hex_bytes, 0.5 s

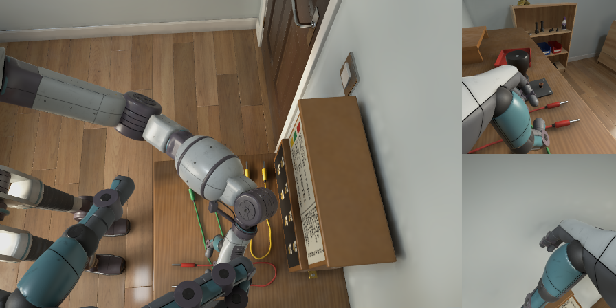R -48 318 49, 60 34 72, 80 -17 -58, 119, tips 21 -14 152, 30 130 154, 6 130 155. L -47 1001 67, -48 87 -2, -3 0 100, 14, tips 24 -34 133, 26 -82 135, 8 -54 93. Base. Camera 1078, 2 93 37, 100 -2 0

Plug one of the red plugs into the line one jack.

8008008008008008000008008008008008008008008008008CB878B287CE7FF850E1F800800800800800800800800800800800800
